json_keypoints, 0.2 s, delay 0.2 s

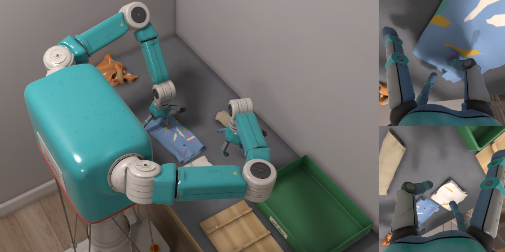R 458 -175 149, -1 1 -100, -100 -1 1, 50, tips 0 -32 123, 96 0 109, 0 32 123, -95 0 110. L 359 194 19, -2 23 -97, 11 -97 -24, 32, tips 0 22 123, 92 0 112, 0 -23 123, -92 0 112. Base. Camera -270 -937 1484, 37 53 -76, 83 -55 2
{"right": {"points": [458.7, -175.8, 269.4, 493.0, -174.3, 149.2, 423.1, -174.9, 149.6], "thumb": [0.0, -31.6, 123.3], "index": [96.2, 0.0, 108.6], "middle": [0.0, 31.7, 123.2], "ring": [-94.7, 0.0, 110.0]}, "left": {"points": [362.0, 165.5, 135.5, 362.2, 168.8, 12.8, 356.5, 218.6, 25.0], "thumb": [0.0, 22.1, 123.3], "index": [92.0, 0.0, 112.2], "middle": [0.0, -22.8, 123.2], "ring": [-92.3, 0.0, 112.0]}, "base": [0.0, 0.0, 0.000]}

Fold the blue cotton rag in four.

{"right": {"points": [458.7, -175.9, 269.4, 493.0, -174.3, 149.2, 423.0, -174.9, 149.6], "thumb": [0.0, -31.8, 123.5], "index": [96.4, 0.0, 108.9], "middle": [0.0, 31.2, 122.6], "ring": [-96.5, 0.0, 108.2]}, "left": {"points": [362.1, 158.0, 135.2, 362.4, 160.2, 12.2, 356.4, 212.2, 24.9], "thumb": [0.0, 24.1, 124.0], "index": [96.0, 0.0, 108.3], "middle": [0.0, -22.9, 122.8], "ring": [-95.2, 0.0, 109.2]}, "base": [0.2, 0.0, 0.000]}
